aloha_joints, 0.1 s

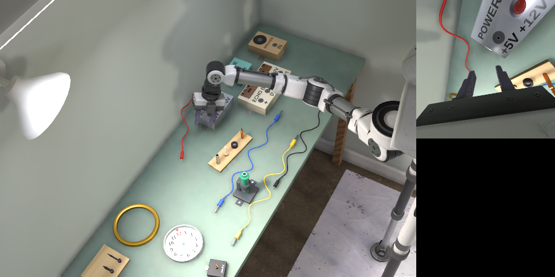R joints 44 69 -63 72 74 -91 79, 888 -68 81, 18 30 -94, -82 -48 -31, 45. Torso joints 615. Base. Camera 288 1021 1669, 28 -52 -81, -93 -35 -10
[0.776, 1.208, -1.108, 1.260, 1.298, -1.587, 1.374, 0.41, 0.615, 0.000, 0.000, 0.000]

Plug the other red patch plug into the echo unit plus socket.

[0.684, 1.199, -1.025, 1.091, 1.391, -1.594, 1.488, 0.41, 0.615, 0.000, 0.000, 0.000]
